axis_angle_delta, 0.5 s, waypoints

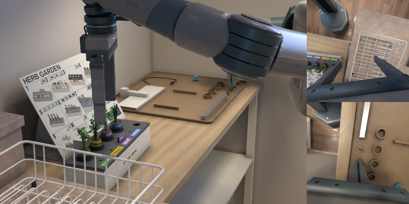R 247 -714 40, 0 0 -100, 94 -35 0, 5. L 624 398 332, 0 0 -100, 0 100 0, 128. Base. Camera 440 1409 697, 7 -94 -33, -100 -7 -2

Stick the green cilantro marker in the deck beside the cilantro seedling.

right position: 2.3 4.7 6.4; rotation: 0.09 0.41 0.91 0.5; gripper: 0.0
left position: 0.0 0.0 0.0
base: 0.0 0.0 0.0
